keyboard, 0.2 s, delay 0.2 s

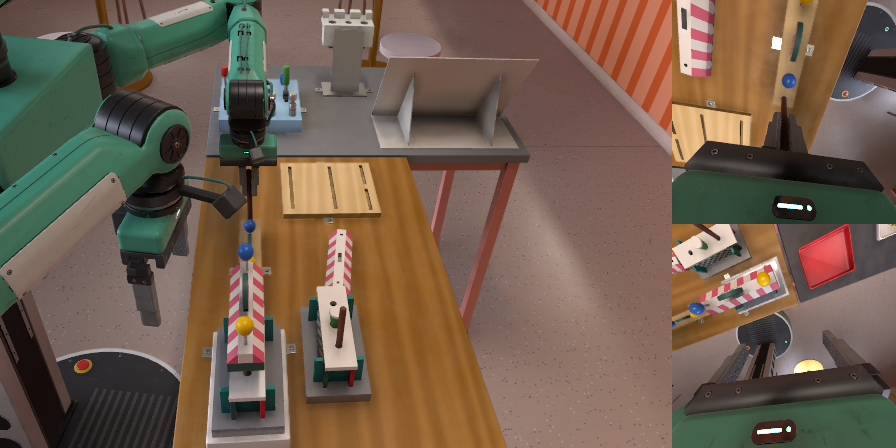R -172 532 524, 0 100 0, -8 0 -100, 110. L -130 750 1011, -1 100 1, -99 0 -11, 10. Base. Camera 890, 4 63 77, 100 -7 0

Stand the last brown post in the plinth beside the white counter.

L> d4 r33 s6 x10
